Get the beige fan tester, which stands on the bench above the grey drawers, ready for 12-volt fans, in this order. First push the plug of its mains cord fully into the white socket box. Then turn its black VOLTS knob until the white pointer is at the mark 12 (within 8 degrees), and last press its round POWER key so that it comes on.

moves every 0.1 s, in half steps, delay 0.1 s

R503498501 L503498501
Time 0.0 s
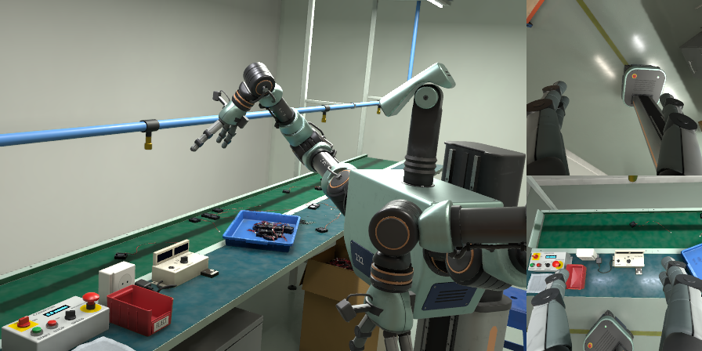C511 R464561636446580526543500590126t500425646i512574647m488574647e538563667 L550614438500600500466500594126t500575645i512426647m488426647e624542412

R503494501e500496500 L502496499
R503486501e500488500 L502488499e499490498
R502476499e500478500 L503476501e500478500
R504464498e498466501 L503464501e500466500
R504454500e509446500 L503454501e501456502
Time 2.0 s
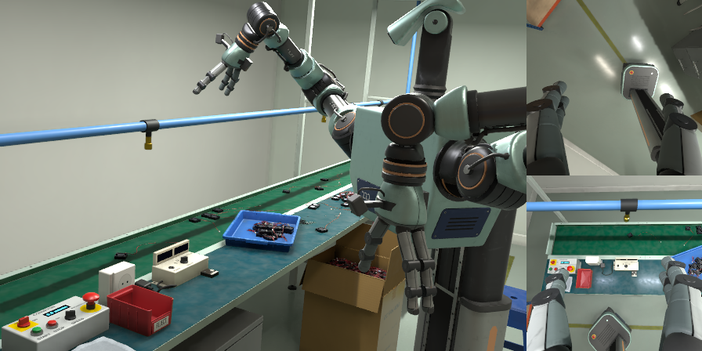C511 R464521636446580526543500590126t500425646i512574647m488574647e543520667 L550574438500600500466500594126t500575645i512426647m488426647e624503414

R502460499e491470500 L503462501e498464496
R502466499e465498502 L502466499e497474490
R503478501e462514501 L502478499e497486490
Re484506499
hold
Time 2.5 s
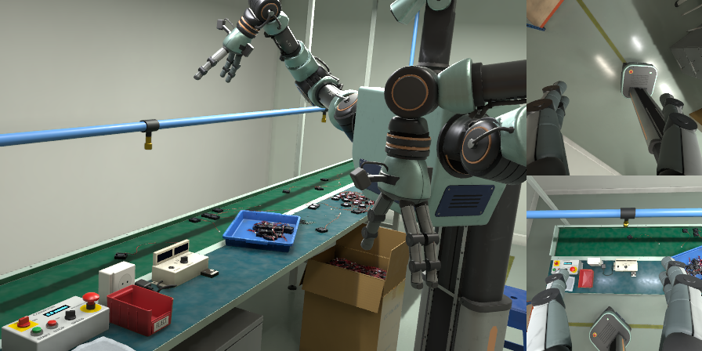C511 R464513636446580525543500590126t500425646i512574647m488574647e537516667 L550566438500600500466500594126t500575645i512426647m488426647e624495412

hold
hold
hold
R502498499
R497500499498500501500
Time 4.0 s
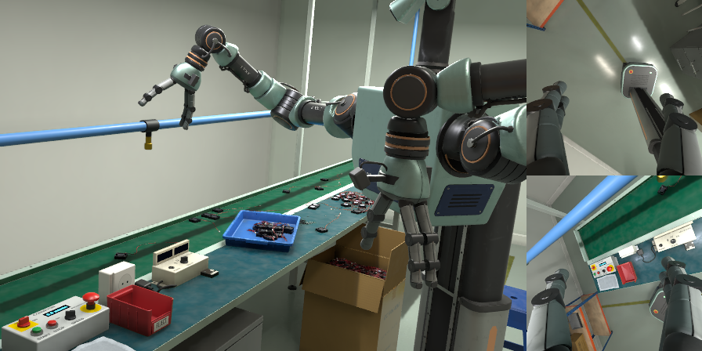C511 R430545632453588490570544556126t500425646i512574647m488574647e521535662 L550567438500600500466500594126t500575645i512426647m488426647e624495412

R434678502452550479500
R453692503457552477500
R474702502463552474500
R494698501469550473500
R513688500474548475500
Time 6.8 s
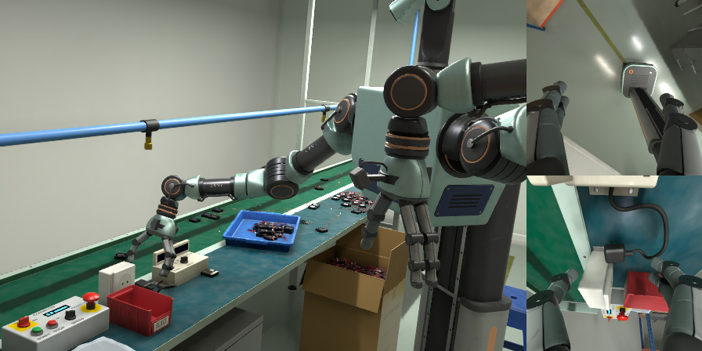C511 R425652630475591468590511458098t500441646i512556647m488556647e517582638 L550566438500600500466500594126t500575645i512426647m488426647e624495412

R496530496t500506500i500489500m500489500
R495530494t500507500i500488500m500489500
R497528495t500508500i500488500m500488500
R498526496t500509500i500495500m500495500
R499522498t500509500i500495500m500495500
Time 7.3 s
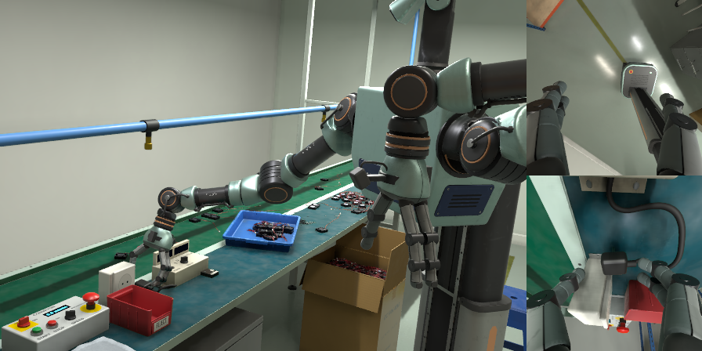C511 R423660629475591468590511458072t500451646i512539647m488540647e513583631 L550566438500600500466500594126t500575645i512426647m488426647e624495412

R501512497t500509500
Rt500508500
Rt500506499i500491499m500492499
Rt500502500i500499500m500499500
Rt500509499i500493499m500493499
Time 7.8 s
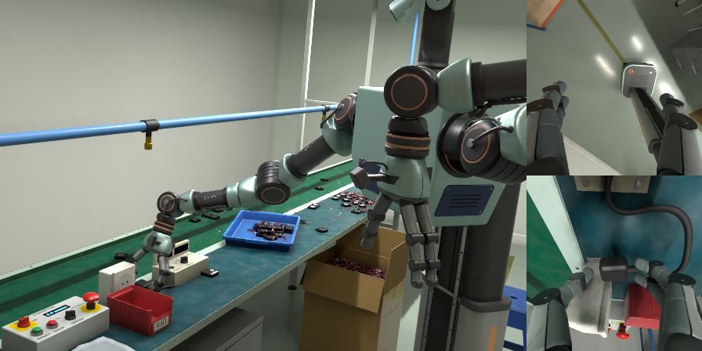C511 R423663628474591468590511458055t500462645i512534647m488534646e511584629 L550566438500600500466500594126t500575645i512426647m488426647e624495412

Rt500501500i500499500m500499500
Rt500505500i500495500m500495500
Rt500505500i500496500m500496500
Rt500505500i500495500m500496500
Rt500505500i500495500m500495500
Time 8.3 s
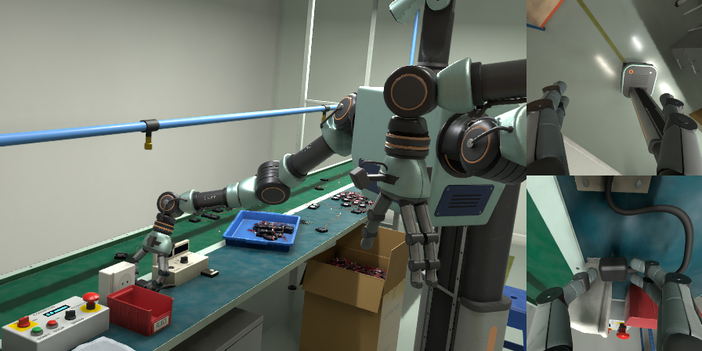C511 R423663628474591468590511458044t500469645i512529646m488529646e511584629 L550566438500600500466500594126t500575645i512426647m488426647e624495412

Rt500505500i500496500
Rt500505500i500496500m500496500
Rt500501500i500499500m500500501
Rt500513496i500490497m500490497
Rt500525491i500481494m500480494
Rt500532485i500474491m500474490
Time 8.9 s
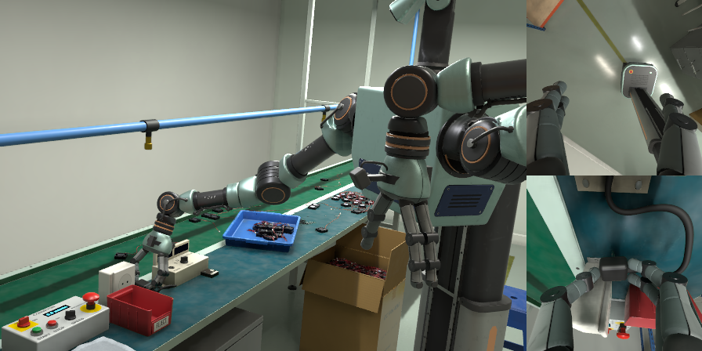C511 R423663628474591468590511458037t500472646i512526646m488526647e511584629 L550566438500600500466500594126t500575645i512426647m488426647e624495412

R508490498501500502500i500475491
R519478493504498503500t500532486i500474491m500474491
R524472490506492508500t500531486m500474490
R523474488512484514500
R521480489516480519500
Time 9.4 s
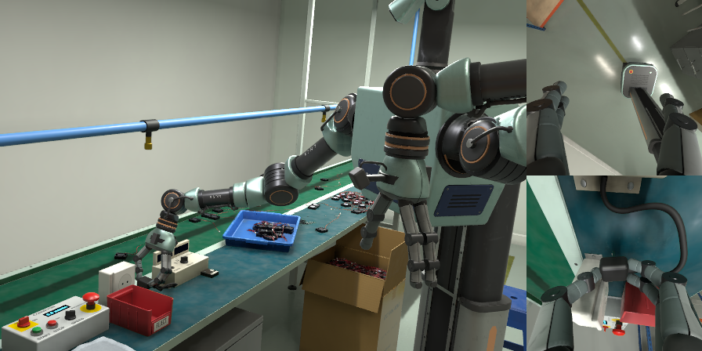C511 R426660627473591470591515461033t500475645i512525646m488525646e518585634 L550566438500600500466500594126t500575645i512426647m488426647e624495412

R517484489516478523500
R513486489516478523500
R514488488516478523500
R515488490515478526500
R517486489515478526500
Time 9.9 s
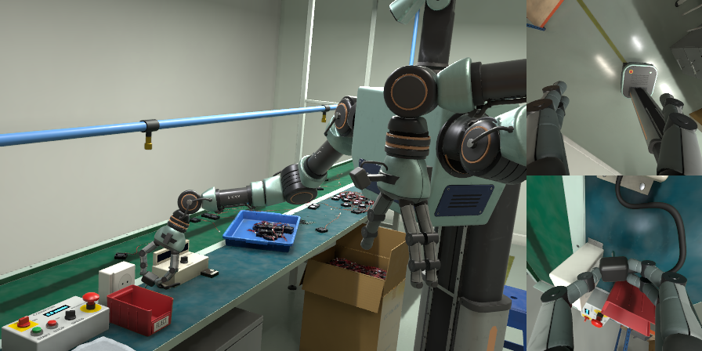C511 R429656624459589478591538484033t500475645i512525646m488525646e531586643 L550566438500600500466500594126t500575645i512426647m488426647e624495412

R517486489515478526500
R517486489513478527500
R516488488512480528500
R513488487510482529500
R511494486504484531500
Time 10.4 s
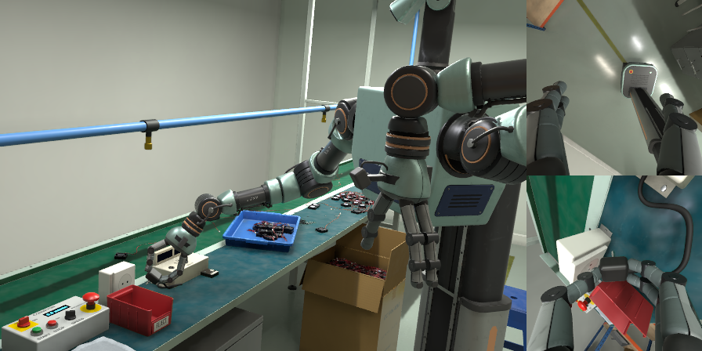C511 R433652621442579479579560508033t500475645i512525646m488525646e541583650 L550566438500600500466500594126t500575645i512426647m488426647e624495412

R506498486502488535500
R502502486498496537500
R500504487495502536500
R498506487493506535500
R496506487493508535500
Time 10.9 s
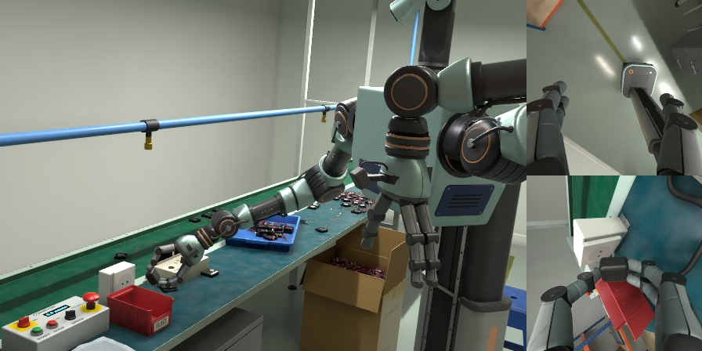C511 R434652617422557474556582514033t500475645i512525646m488525646e550586649 L550566438500600500466500594126t500575645i512426647m488426647e624495412

R495508485493510535500
R496508487492512533500
R496508487494516532500
R493508486495518534500
R493508486498518532500
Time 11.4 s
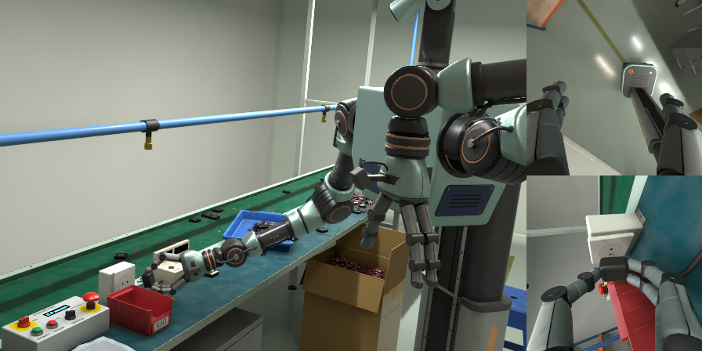C511 R432654614406528481528596503033t500475645i512525646m488525646e555598636 L550566438500600500466500594126t500575645i512426647m488426647e624494412

R494510483501518533500
R496508487503516528500
R496504488504512521500
R496502493503508514500
hold
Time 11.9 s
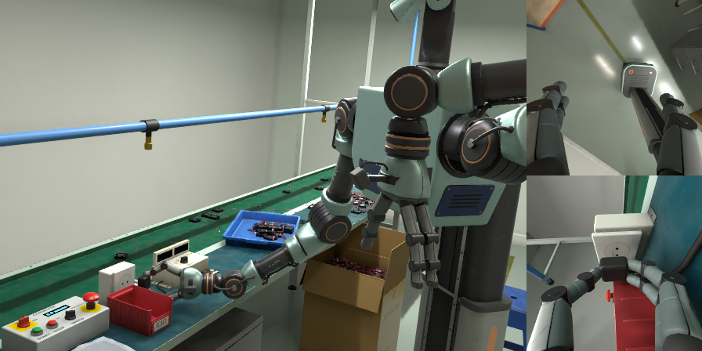C511 R430656610400502495502600502033t500475645i512525646m488525646e551606619 L550566438500600500466500594126t500575645i512426647m488426647e624495412

hold
hold
R503498501
hold
R495500498498500496500
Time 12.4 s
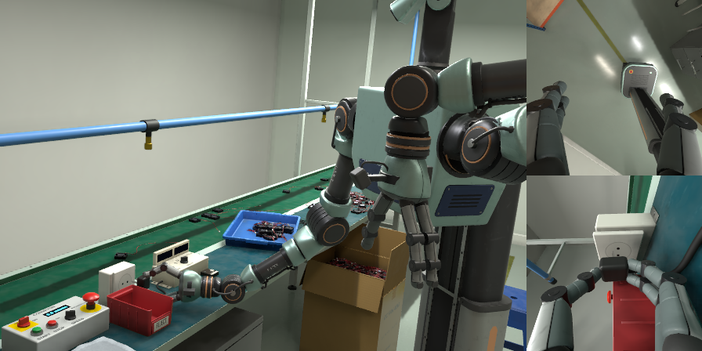C511 R429656610400499497499600503033t500475645i512525646m488525646e549607617 L550566438500600500466500594126t500575645i512426647m488426647e624495412

R482504495496500493500
R476504496496502493500
R481504498497502495500
R487502500498500496500
R490500503
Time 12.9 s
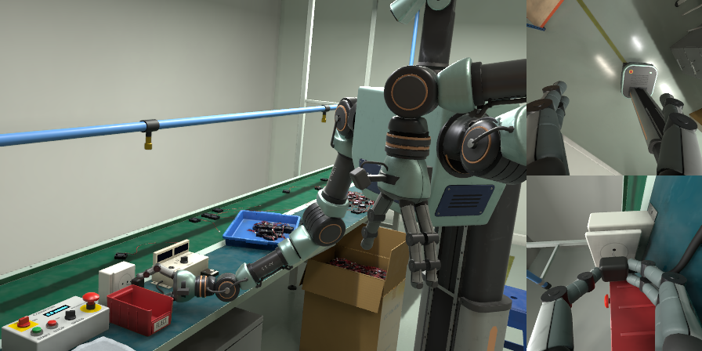C511 R425658609400504498504600501033t500475645i512525646m488525646e546607616 L550566438500600500466500594126t500575645i512426647m488426647e624494412

R492496502498500501500
R492498502
R492498502498506501500
R492498497500516500500
R491498496500518500500
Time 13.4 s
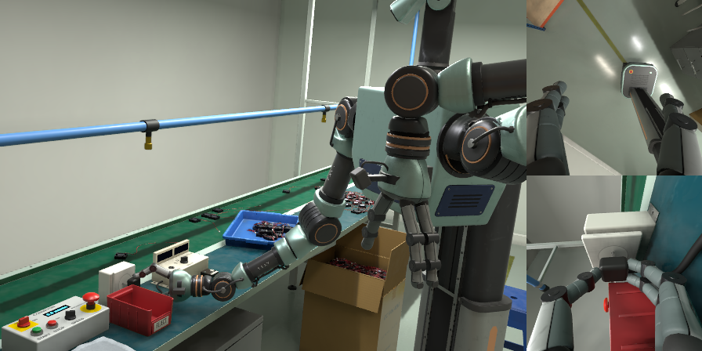C511 R423658610400505499505600500033t500475645i512525646m488525646e544607615 L550566438500600500466500594126t500575645i512426647m488426647e624495412

R492498497500514500500
R494498501498510501500
R495498503
hold
hold
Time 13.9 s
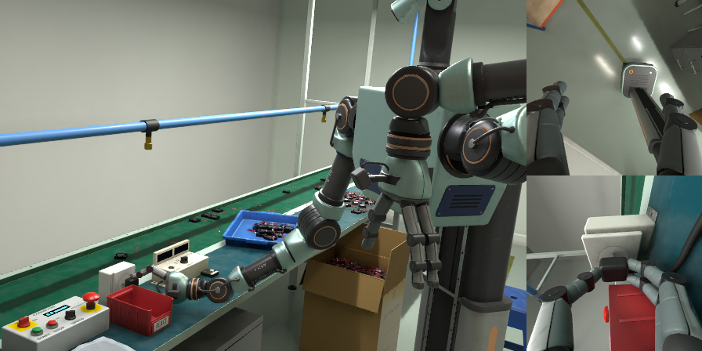C511 R421658609401505510505600499033t500475645i512525646m488525646e543608610 L550566438500600500466500594126t500575645i512426647m488426647e624494412

R487498509
R478498513501500502500
R472498516
R470498517501502502500
R467498519
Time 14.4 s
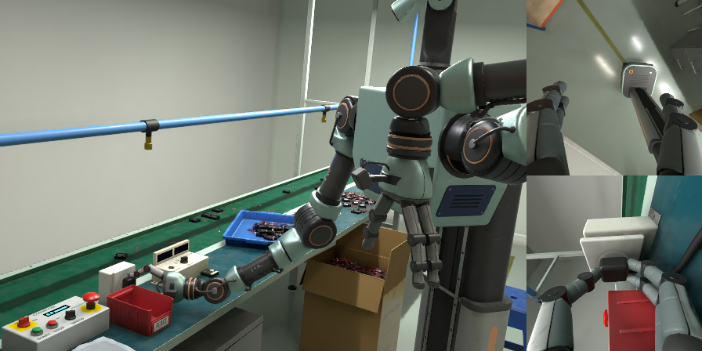C511 R419658610401504510504600500033t500475645i512525646m488525646e539607610 L550566438500600500466499594126t500575645i512426647m488426647e624494412

R463498520
R461498521499500503500
hold
hold
hold
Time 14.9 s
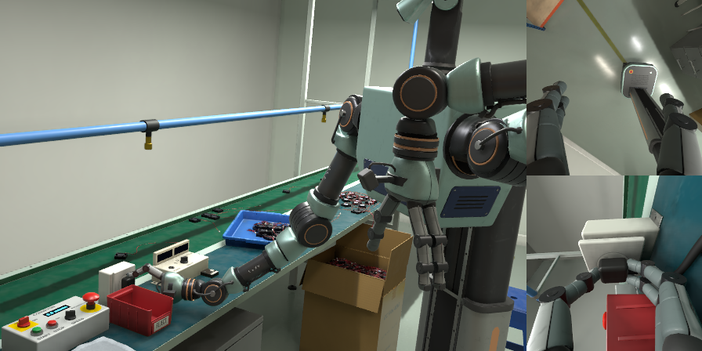C511 R418658611401503510503600500033t500474644i512524645m488524645e535606608 L552567437499600501466499594126t500575645i512426647m488426647e624493413

R483496511i500477492m500477492
R499496503t500524492i500483496m500483496
R499498503t500507499i500496500m500496500
R503498501t500495501i500506501m500506501
R519494502t500494501i500508501m500508501
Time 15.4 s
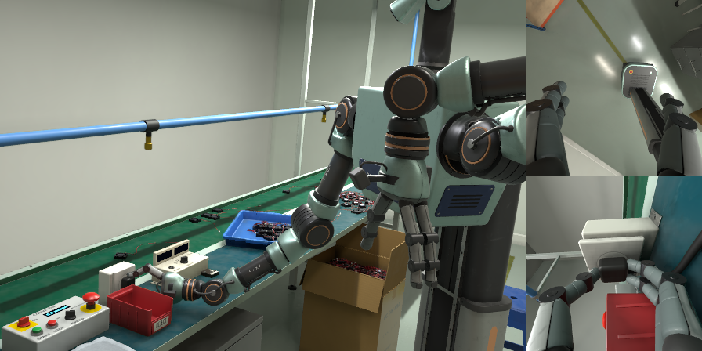C511 R418658611401503511503600500034t500473644i512524646m488524646e538607609 L549566438500600500466500594126t500575645i512426647m488426647e623493413

R538492504498502501500t500494501i500508500m500508501
R546490508486504503500t500496501i500505500m500505500
R539486512470508503500t500499500i500501500m500501500
R529480517451514509500
R521476521435518512500
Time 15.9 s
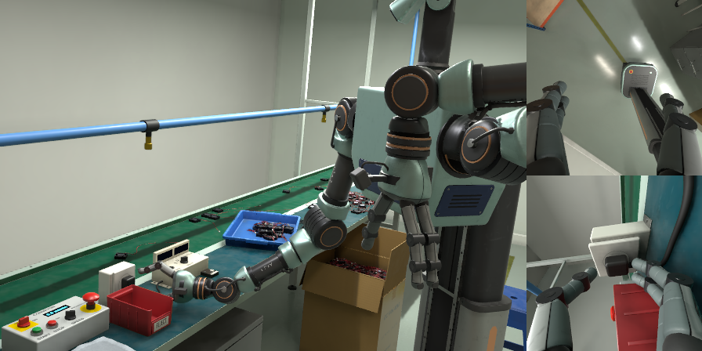C511 R427656612401503514502599489049t500467646i512533647m488533647e548608613 L550566438500600500466500594126t500575645i512426647m488426647e624496411

R519474524424520513500
R520472526420520515500
R522470527421518517500
R522470527421518517500
R521470530419518516500
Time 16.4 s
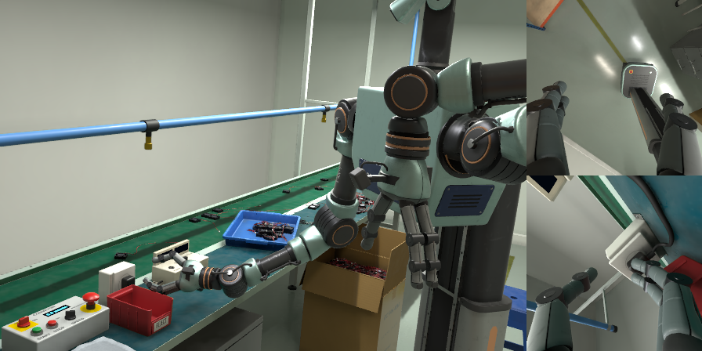C511 R432650618404506528484569429048t500467645i512532647m488532647e556607617 L550566438500600500466500594126t500575645i512426647m488426647e624495412

R522472531418516514500
R521478534420516510500
R518482536422516510500
R514488538425518506500
R514494542425520502500
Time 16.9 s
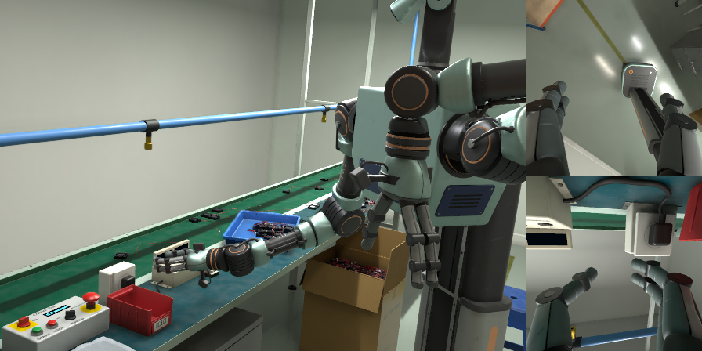C511 R437643627408520534466499406048t500467645i512532647m488532647e561602630 L550566438500600500466500594126t500575645i512426647m488426647e624494412

R512496543428520498500
R513496545430520494500
R511498546436522492500
R511498546440526487500
R511496546443532484500
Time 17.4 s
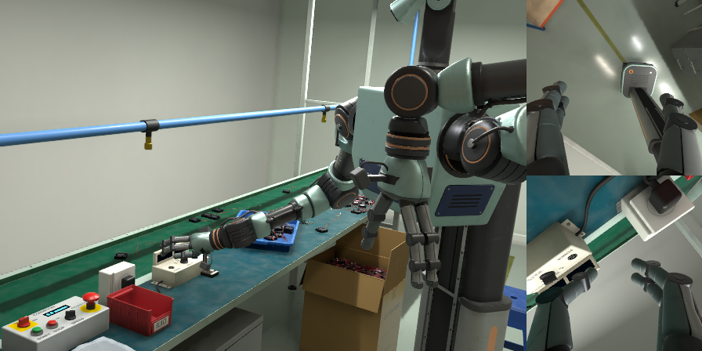C511 R441643639415544530448445434048t500467645i512532647m488532647e558586650 L550566438500600500466500594126t500575645i512426647m488426647e624495412

R512498543448536481500
R512498541451540482500
R510498538454544485500
R510496538455550486500
R510496538458556487500
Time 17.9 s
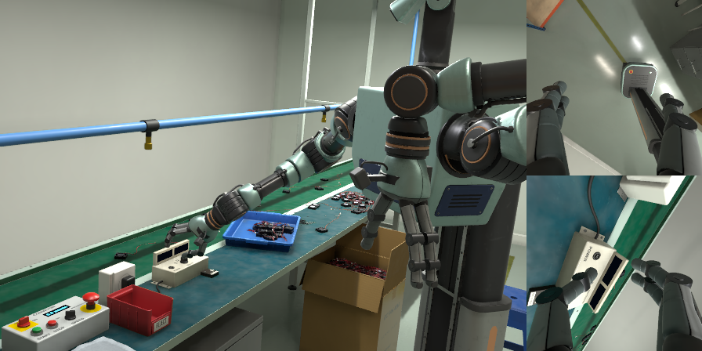C511 R444643650434570528425435488048t500467645i512532647m488532647e545564663 L550566438500600500466500594126t500575645i512426647m488426647e624495412

R510498538459560489500
R510498533458560492500
R510498533459562494500
R509498531460564495500
R508496530462566496500
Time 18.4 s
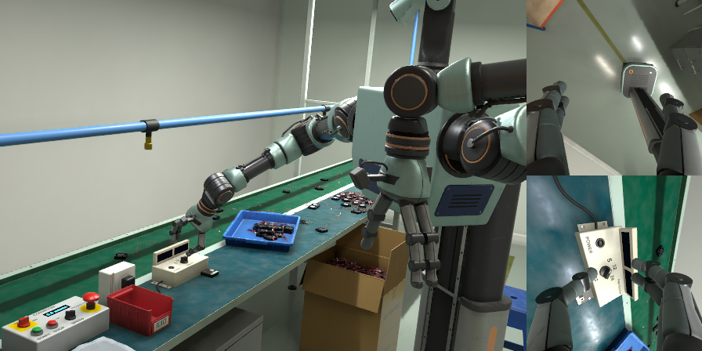C511 R446644660457586527432449553048t500467645i512532647m488532647e537553665 L550566438500600500466500594126t500575645i512426647m488426647e624495412

R507496528465562497500
R508498521472550498500
R507498514482534500500
R504498507491518500500
hold
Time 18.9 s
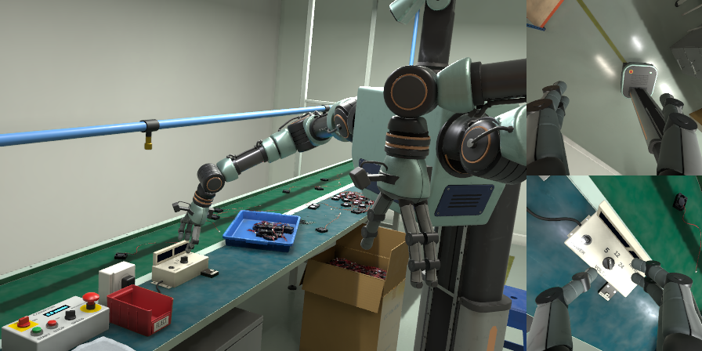C511 R448644666471594519468471590048t500467645i512532647m488532647e534551665 L550566438500600500466500594126t500575645i512426647m488426647e624495412

hold
hold
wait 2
R504498500
hold
hold
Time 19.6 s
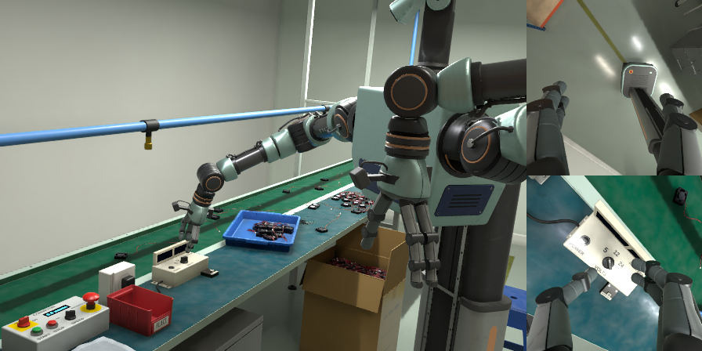C511 R448644666472594519470473591048t500467645i512532647m488532647e534552665 L550566438500600500466500594126t500575645i512426647m488426647e624495412

hold
R499514503t500508500i500492500m500492500
R497532504t500512500i500488500m500488500
R496540502t500512500i500488500m500488500
R496538502t500502500i500499500m500499500
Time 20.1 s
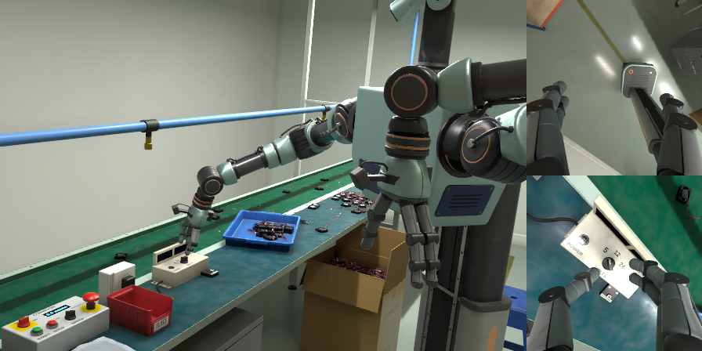C511 R447648667472594519470473591037t500473645i512526647m488527647e536559663 L550566438500600500466500594126t500575645i512426647m488426647e624495412

R498534501t500508497i500493498m500493498
R500526500501500502500t500503500i500496500m500496500
R502512499t500508498i500493498m500493498
Rt500517493i500487495m500486495
Rt500501500i500499500m500499500
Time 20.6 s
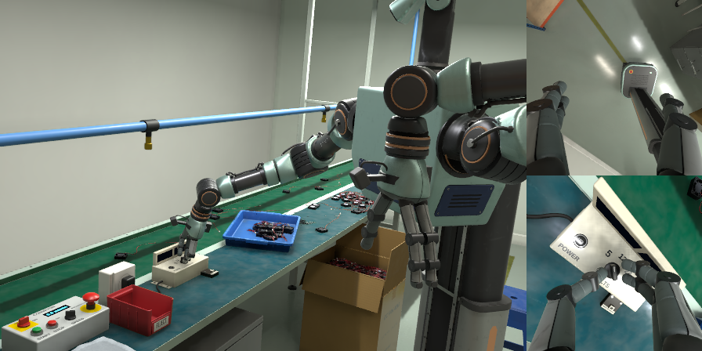C511 R446656667471594519470473591018t500482644i512517646m488518646e537571658 L550566438500600500466500594126t500575645i512426647m488426647e624495412

Rt500509497i500493498m500493498
Rt500515493i500490496m500489496
Rt500523487i500483492m500482492
R501498502t500524486i500483492m500483492
R501498502500506500500t500523487i500485493
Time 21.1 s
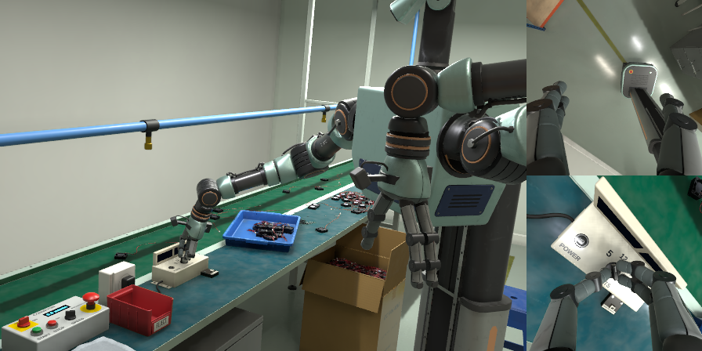C511 R447656667471594519470473591007t500487643i512510643m488511644e537571658 L550566438500600500466500594126t500575645i512426647m488426647e624495412

R502498499500514500500t500519490i500484494m500482492
R502498499500524500500t500520489m500481491
R500498500500530500500
R500500500500534500500i500484493m500479490
R499500498500534500500
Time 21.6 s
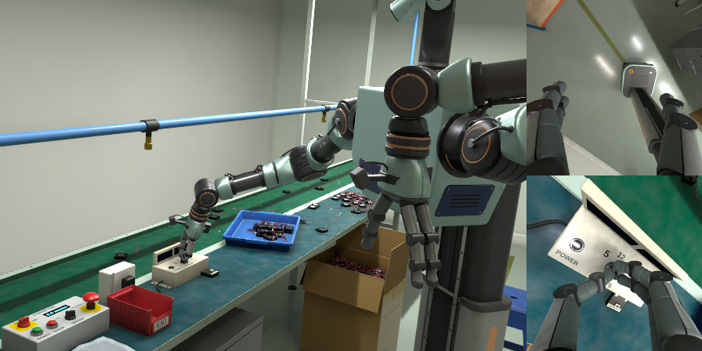C511 R447656667475594523485473595000t500492641i512507643m488511645e536573656 L550566438500600500466500594126t500575645i512426647m488426647e624494412

R499500498500534500500t500521488i500486493m500477488
R500500500500534500500
R500500500500534500500i500488494m500476487
R498500501500534500500
R496500502500532500500t500518490i500490496m500479489
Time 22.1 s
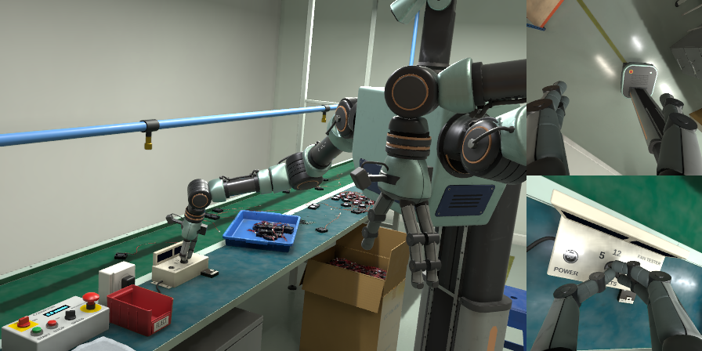C511 R447655667483594530515472595000t500493641i512505642m488511645e533578651 L550566438500600500466500594126t500575645i512426647m488426647e624495412

R496500502498532501500t500517491i500492497m500481490
R496502502498534501500
R496502502500534500500t500519490m500480490
R497502504500526500500
R497502504500518500500t500520488i500490496m500479489
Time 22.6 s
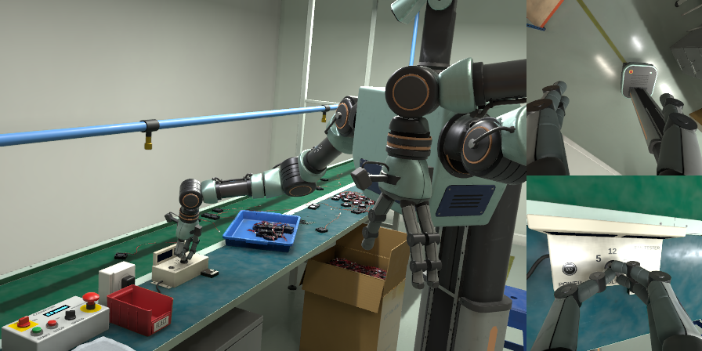C511 R447655666493594533543473586000t500493642i512504642m488510645e528582645 L550566438500600500466500594126t500575645i512426647m488426647e624494412

R497502504500510500500
R497502504500504500500
Rm500478488
hold
Rt500515491i500492497m500483491
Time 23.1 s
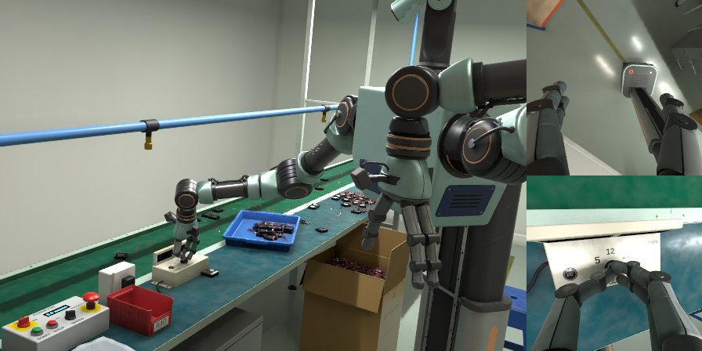C511 R447655666496594534551472581000t500493642i512504642m488510645e526583643 L550566438500600500466500594126t500575645i512426647m488426647e624494412

R500500504t500505497i500497499m500494497
R498498505t500499500i500501500m500501500
R498494505t500498500i500502500m500502500
R499492503t500497500i500504501m500503500
R499492503
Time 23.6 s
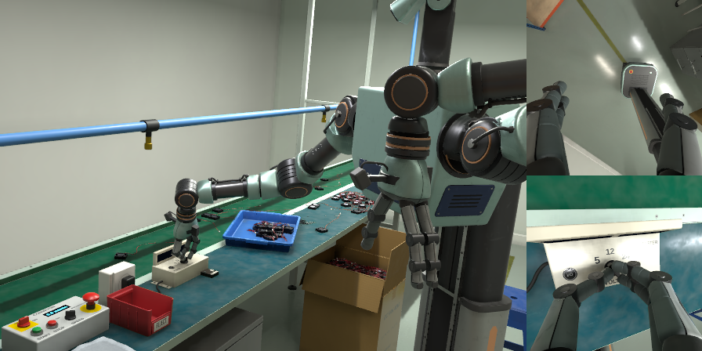C511 R447655666496594534551473581001t500490642i512505642m488512645e526583644 L550566438500600500466500594126t500575645i512426647m488426647e624494412

Rm500502500
hold
R501496502i500501500
hold
hold
R501498502
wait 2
